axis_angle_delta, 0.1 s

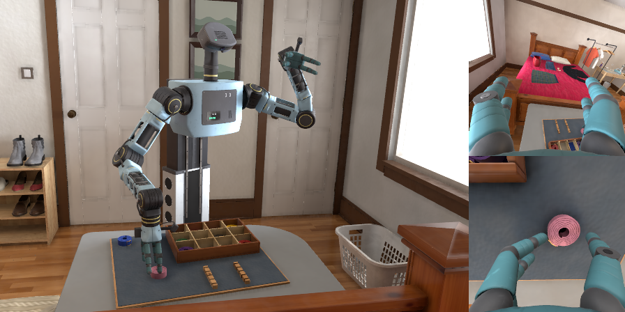R 327 -482 51, 1 -1 -100, 91 -42 1, 57, tips 19 -7 130, 19 66 131, -19 92 115, -19 -28 131. L 407 157 711, 80 -59 -13, -56 -80 21, 112, tips 19 66 131, 19 -66 131, -19 -66 131, -19 66 131. Base. Camera 1416 -1171 739, -69 68 -24, 69 72 4

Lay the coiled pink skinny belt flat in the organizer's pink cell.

right position: 0.0 0.1 -1.7; rotation: -0.17 -0.95 0.26 0.1; gripper: 5.7; thumb: 0.0 0.0 0.0; index: 0.0 0.0 0.0; middle: 0.0 0.0 0.1; ring: 0.0 0.0 0.0
left position: 0.0 0.0 0.0; rotation: -0.73 -0.68 0.00 0.1
base: 0.0 0.0 0.0
